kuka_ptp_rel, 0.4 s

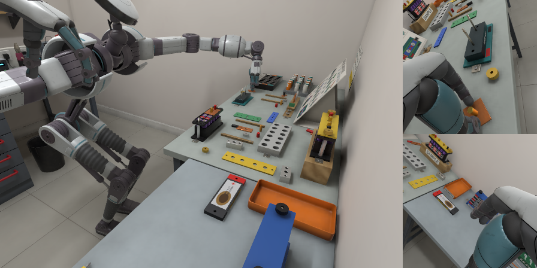R joints 147 112 -54 126 -72 102 -162, 341 -542 1161, 1 0 -100, 100 1 1, 119, tips 21 -14 152, 30 130 154, 6 130 155. L joints 126 64 -92 63 128 -83 -86, 779 558 827, 0 0 -100, -16 99 0, 10, tips 21 -37 153, 23 -80 155, 9 -54 93. Torso joints 270. Base. Camera 733 -971 1296, -16 86 -49, 98 20 2

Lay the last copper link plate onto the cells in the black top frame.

L: PTP_REL {A1 -0.01, A2 -0.04, A3 -0.02, A4 -0.07, A5 0.02, A6 -0.01, A7 -0.03}
L: GRIP(1.0)
L: SET_thumb({thumb_x -0.1, thumb_y -5.0, thumb_z 0.0})
L: SET_index({index_x 1.0, index_y 7.4, index_z 0.2})
